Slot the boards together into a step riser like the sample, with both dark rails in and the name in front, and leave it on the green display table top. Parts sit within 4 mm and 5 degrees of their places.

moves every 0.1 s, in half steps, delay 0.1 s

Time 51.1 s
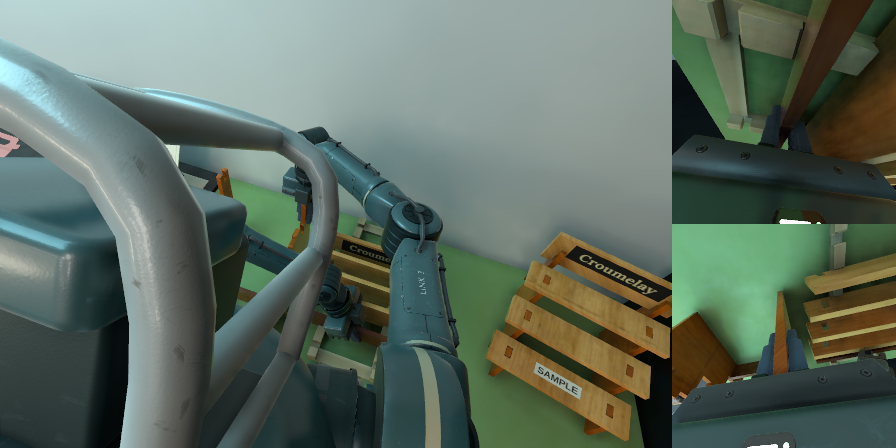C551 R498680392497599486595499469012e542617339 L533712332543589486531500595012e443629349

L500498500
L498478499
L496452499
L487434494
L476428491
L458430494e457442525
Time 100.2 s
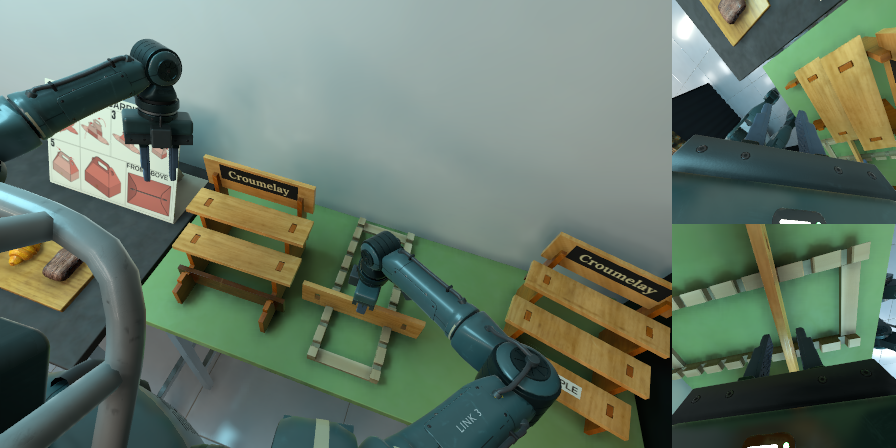C551 R535698346500600499469499405033e572624284 L425637379484595473588526539034e388590334

R500532500
R500526500
R500520500
R500512500
R500504500
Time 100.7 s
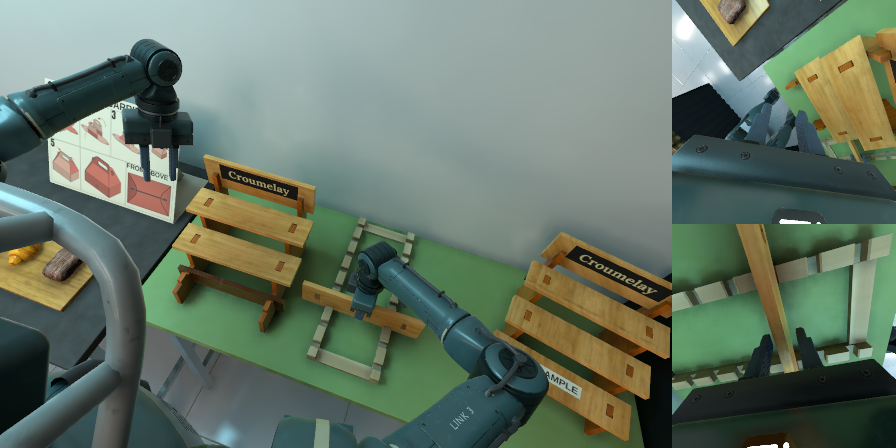C551 R535706345500600499469499405033e570627284 L425637379484595473588526539034e388590334

hold
R500498500500500500466
hold
R500500500
hold
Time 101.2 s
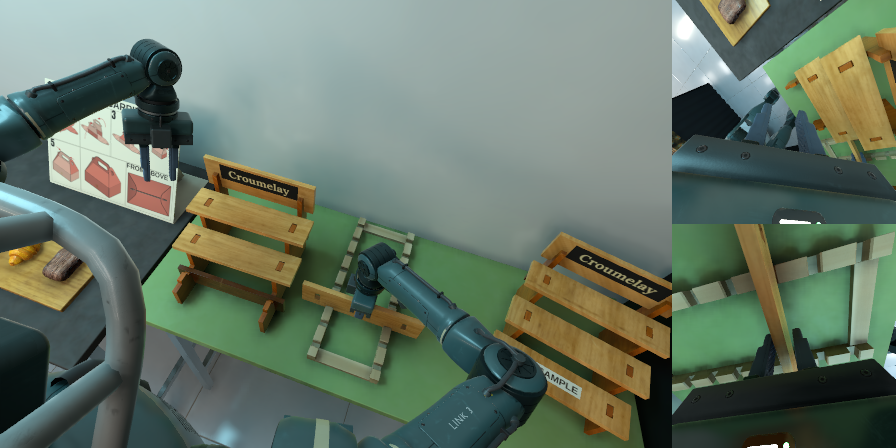C551 R535706346500600499469499405020e570627284 L425637379484595473588526539034e388590334

hold
hold
R500498500
R500480500
R500456500502500499500
R499436502514500496500
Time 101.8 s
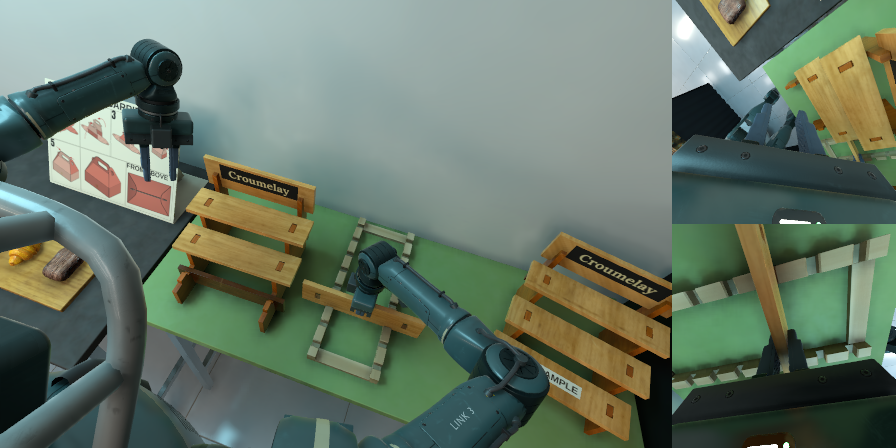C551 R535702346500600500469500405011e571626284 L425637379484595473588526539034e388590334

R500426500523500492500
R497426495528500492500e526464468
R494432492526498491500
R493444489523498494500
R495458490518500495500
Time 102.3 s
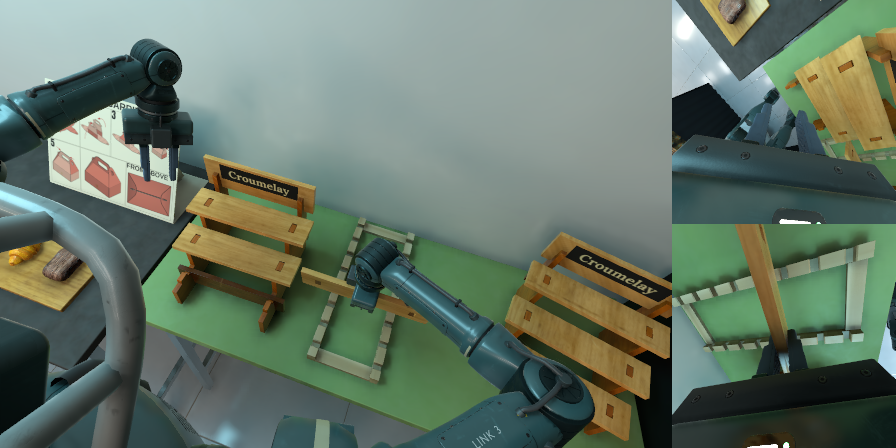C551 R534685344507598521471522407011e576619277 L425637379484595473588526539034e389590334

R497476495
R498492499502500499500
hold
hold
hold
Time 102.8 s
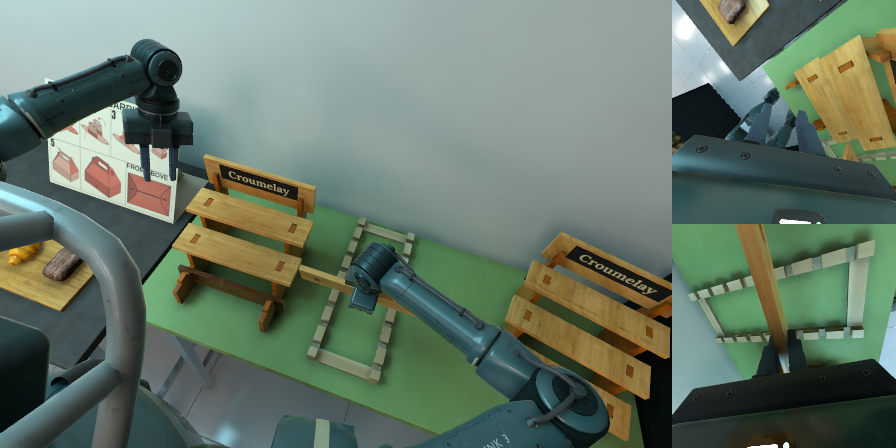C551 R533681344509596527471528409011e578617274 L425637379484595473588526539034e388590334

R490482497509500497500
R478464496519500493500
R452462494528500492500
R423472493533500489500
R396486492534500489500
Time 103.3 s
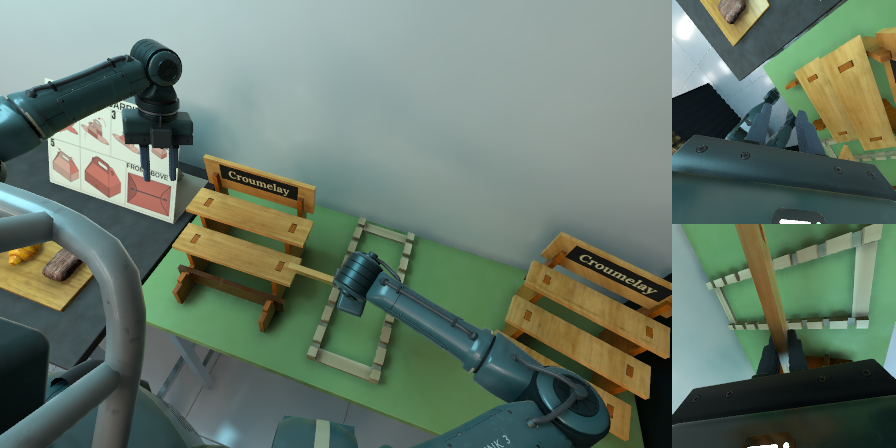C551 R523674342515588544473547416011e577618276 L425637379484595473588526539034e388590334

R381494492534500489500
R375504492534498489500e417558594
R374510496537498488500e396562596
R375516500539500487500
R376522502541500487500
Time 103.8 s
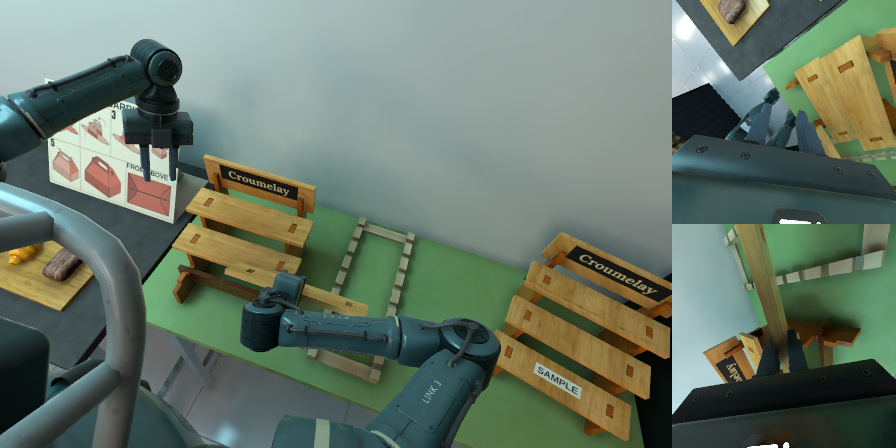C551 R491676341524566571481575437011e552635300 L425637379484595473588526539034e389590334

R379530507546498485500
R381536512551498484500e352554535
R388542519555498483500e353548516
R397548523555498483500e366556489
R420554528548498485500e396566458
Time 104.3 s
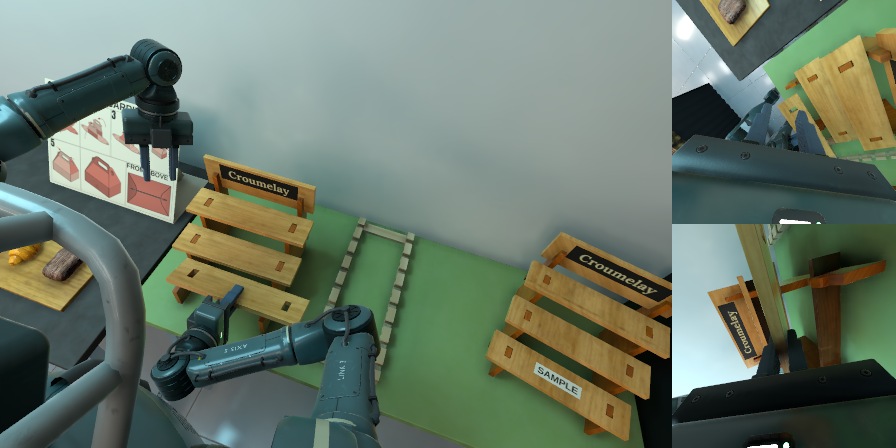C551 R460686345530521593494598480011e514651306 L425637379484595473588526539034e389590334

R446556534539498487500e425566442
R476550532524498490500e459550450
R498538527e483528472
R507522519501500498500
hold
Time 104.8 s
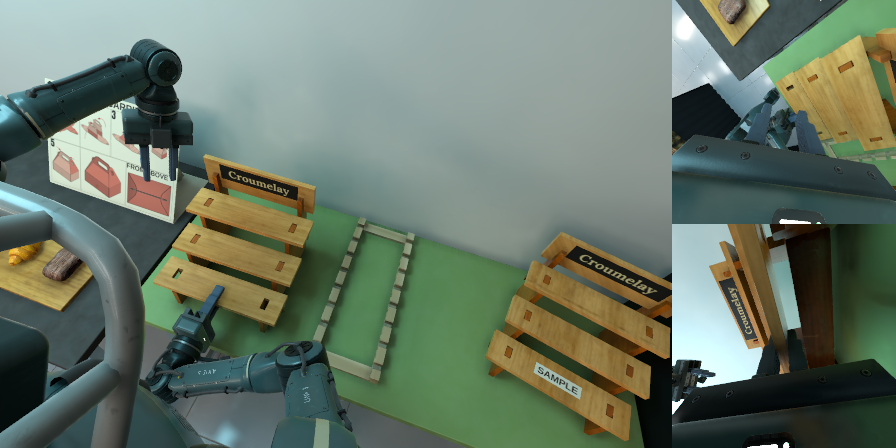C551 R453697352530500595500600500011e502661296 L425637379484595473588526539034e388590334

hold
hold
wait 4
R501500502
R503502503500498500500
R501502502
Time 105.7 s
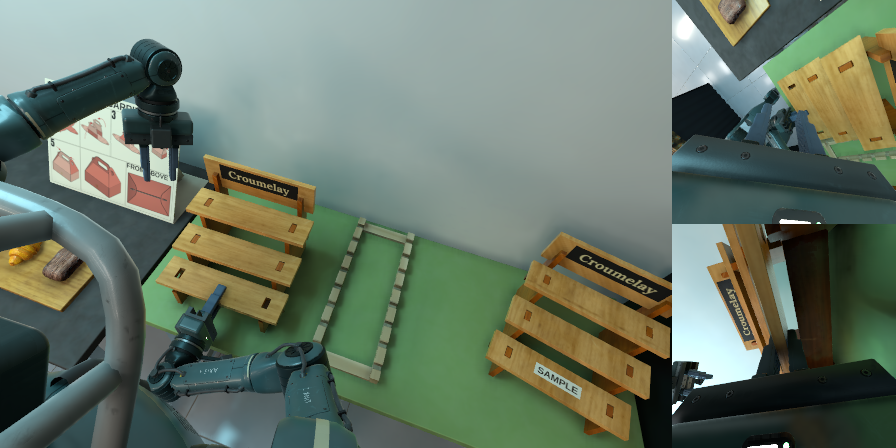C551 R453697352530500595501600499011e503662296 L425637379484595473588526539034e388590334

R500502500
R498504499
R500504500
R500504500
R500504500
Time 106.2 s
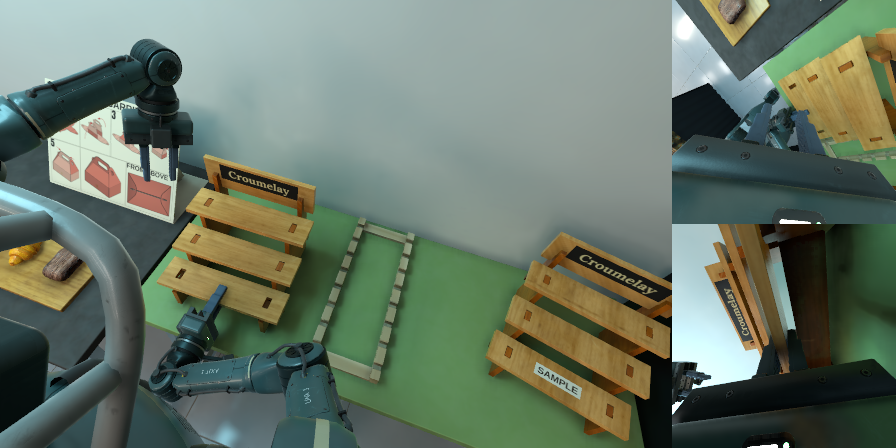C551 R453698353529500596501600499011e503662296 L425637379484595473588526539034e388590334

R500506500
R500508500
R500512500
R502512501
R500510500
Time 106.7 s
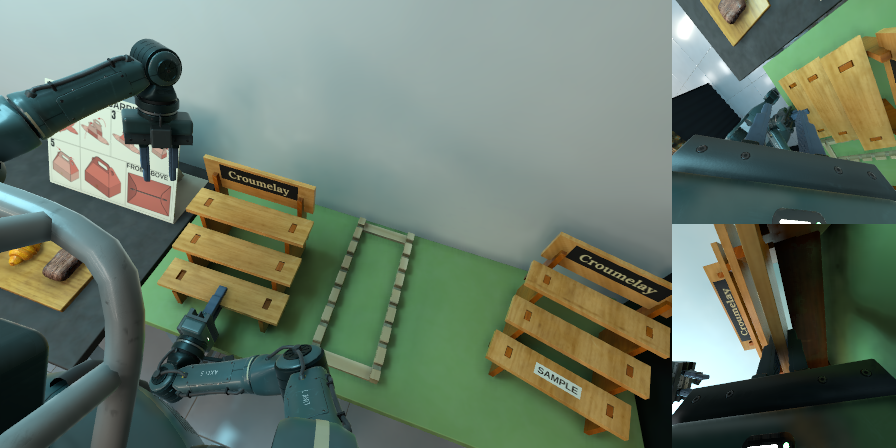C551 R453700353529500596501600500011e502662295 L425637379484595473588526539034e388590334

R500508500
hold
hold
hold
R500500500
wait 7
R500500500500500500512
hold
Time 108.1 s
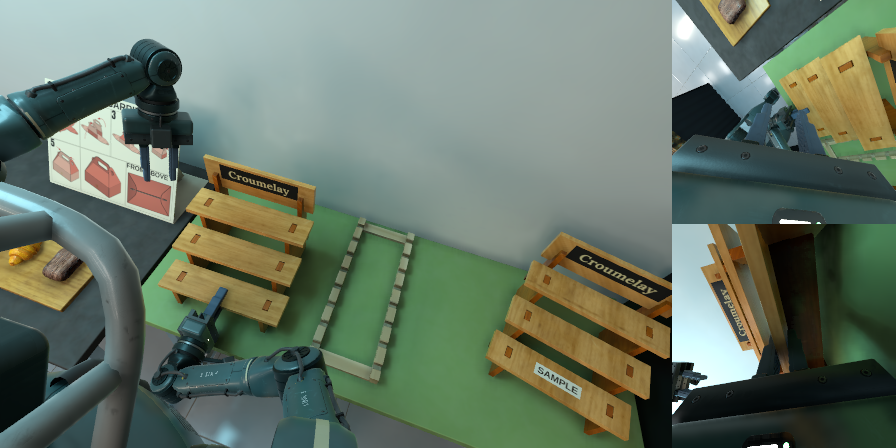C551 R453701352529500596501600499011e501663295 L425637379484595473588526539034e388590334

hold
hold
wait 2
R494500477 L485492493e482488497
R488500457e498516480 L471482485e463474491
R482500449e497524468 L456472479e448460484
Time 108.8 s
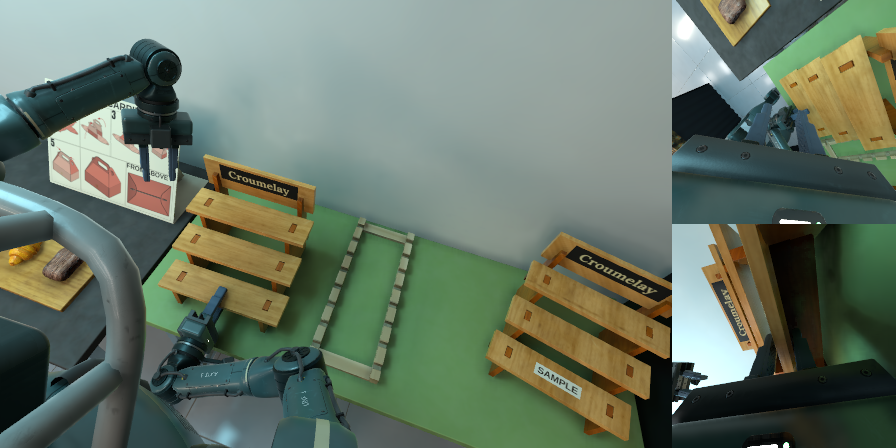C551 R453701351529500596501600499023e501663294 L424637378484595473588526539034e387589334

R485500452500500500510e498526466 L449470474e443460481
R488492463493500502500e506520473 L456474479e451468481
R490480478486500504500e516514480 L469482484e469474484
R491458487477500508500e527514481 L485490493e486484492
R491436487467500511500e529518473 Le497494497
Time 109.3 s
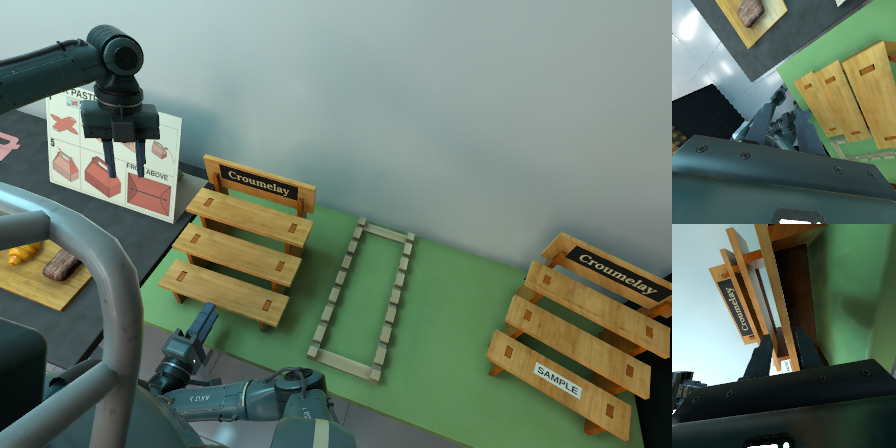C551 R449698340529508595499600492033e504670286 L413630373484595473588526539034e374579329

R498420491461500513500e522520467 L500500500
R505416497461500511500e507520464
R506432502472500508500e491516468
R503456503482500505500e482512476
R501478504491500503500e487506488
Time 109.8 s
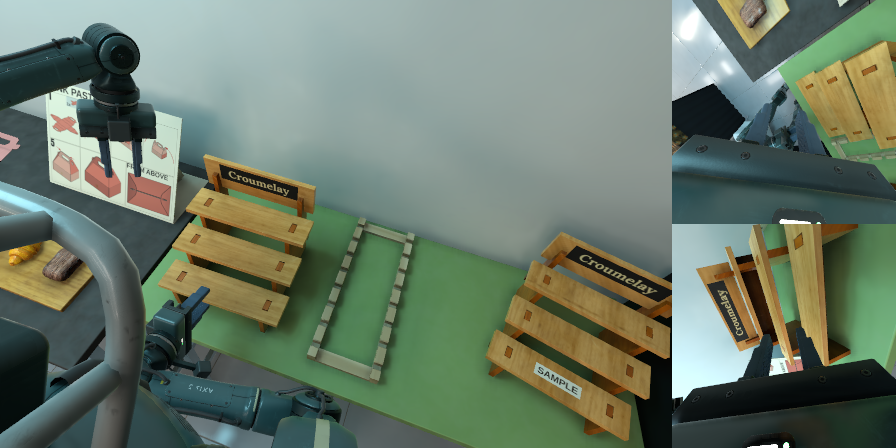C551 R449680338527539588489592463033e506674279 L413629372484595473588526539034e374579329

R499492502
hold
hold
hold
hold
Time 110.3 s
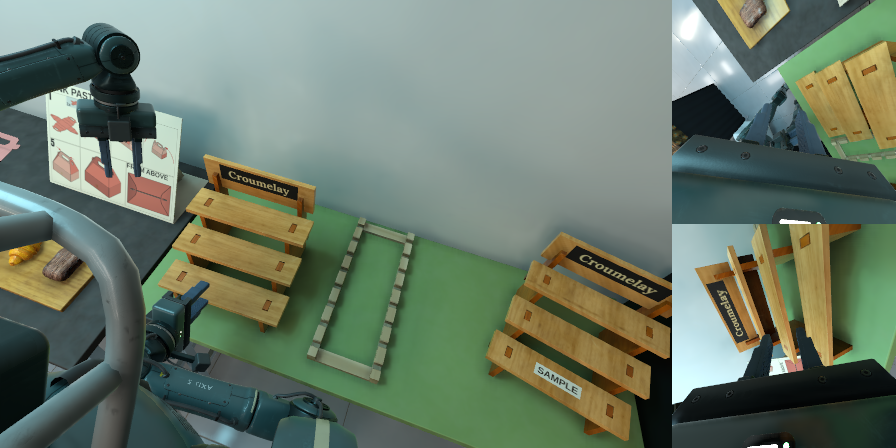C551 R449677339526543586488590459033e505674277 L413630373484595473588526539034e374579329

hold
hold
hold
hold
hold
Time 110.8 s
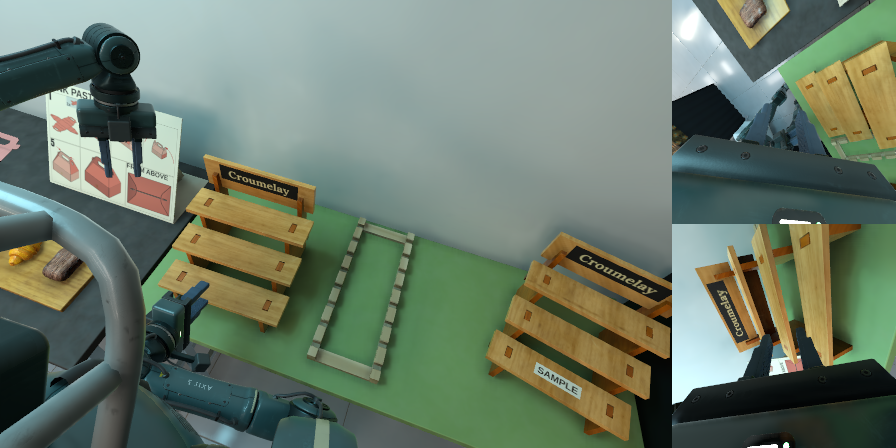C551 R449677339526543587488590459033e505674277 L413630373484595473588526539034e374579329

done
